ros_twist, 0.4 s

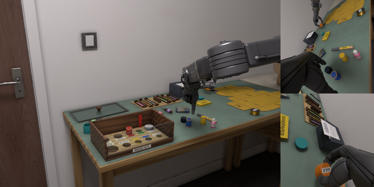R 647 -246 62, 7 -12 -99, 87 50 0, 30, tips 14 19 104, 19 61 106, 5 62 105, -9 36 47, -18 35 43. L 433 252 103, -1 2 -100, -58 82 2, 60, tips 13 11 103, 13 -87 105, 5 -36 62, -8 -34 55, -18 -33 50. Base. Camera -135 1124 500, 69 -66 -31, -69 -72 0

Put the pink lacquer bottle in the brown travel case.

right_twist: {linear: {x: 0.000, y: -0.001, z: -0.001}, angular: {x: 0.00, y: 0.00, z: 0.00}}
right_gripper: {position: 0.014}
right_thumb: {thumb_x: 0.000, thumb_y: 0.000, thumb_z: 0.000}
right_index: {index_x: 0.000, index_y: 0.000, index_z: 0.000}
right_middle: {middle_x: 0.000, middle_y: 0.000, middle_z: 0.000}
right_ring: {ring_x: 0.000, ring_y: 0.000, ring_z: 0.000}
right_little: {little_x: 0.000, little_y: 0.000, little_z: 0.000}
left_twist: {linear: {x: -0.101, y: -0.169, z: -0.024}, angular: {x: 0.11, y: 0.05, z: -0.15}}
left_gripper: {position: 0.060}
left_thumb: {thumb_x: 0.000, thumb_y: 0.000, thumb_z: 0.000}
left_index: {index_x: 0.000, index_y: 0.000, index_z: 0.000}
left_middle: {middle_x: 0.000, middle_y: 0.000, middle_z: 0.000}
left_ring: {ring_x: 0.000, ring_y: 0.000, ring_z: 0.000}
left_little: {little_x: 0.000, little_y: 0.000, little_z: 0.000}
cmd_vel: {linear: {x: 0.000, y: 0.000}, angular: {z: 0.000}}
